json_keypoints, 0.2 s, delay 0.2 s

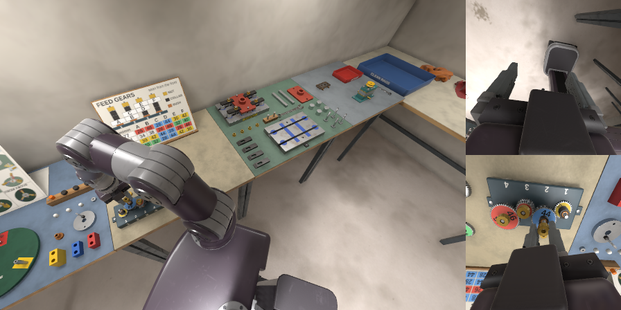R 477 -215 99, 0 0 -100, 44 90 0, 22. L 356 284 237, 0 0 -100, 0 -100 0, 94. Base. Head -72 54. Camera -36 -68 826, 18 -55 -81, -95 -30 0
{"right": {"points": [476.7, -214.8, 218.5, 467.8, -234.0, 98.6, 486.3, -196.4, 98.5]}, "left": {"points": [356.4, 284.3, 356.6, 356.1, 227.2, 236.6, 356.1, 341.2, 236.5]}, "base": [0.0, 0.0, 0.000], "head": [-1.263, 0.950]}

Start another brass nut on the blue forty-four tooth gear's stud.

{"right": {"points": [475.4, -213.5, 216.8, 472.1, -222.9, 96.8, 478.6, -204.0, 96.8]}, "left": {"points": [356.8, 283.8, 356.6, 356.5, 226.8, 236.6, 356.5, 340.8, 236.6]}, "base": [0.0, -0.2, 0.000]}
